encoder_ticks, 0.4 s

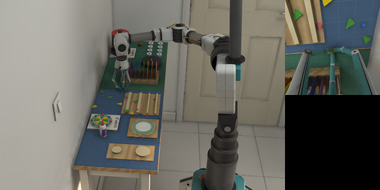R joints 81 51 -79 74 -99 87 -130, 630 -323 772, 0 0 -100, 88 -47 0, 6, tips 0 -9 198, 8 5 198, -10 5 199. Torso joints 269. Base. Camera 109 1666 2099, 16 -81 -56, -98 -20 0
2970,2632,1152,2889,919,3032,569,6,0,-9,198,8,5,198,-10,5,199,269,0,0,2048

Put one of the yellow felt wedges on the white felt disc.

2995,2635,1160,2940,924,3073,662,0,0,-8,198,5,3,197,-5,3,198,269,0,0,2048
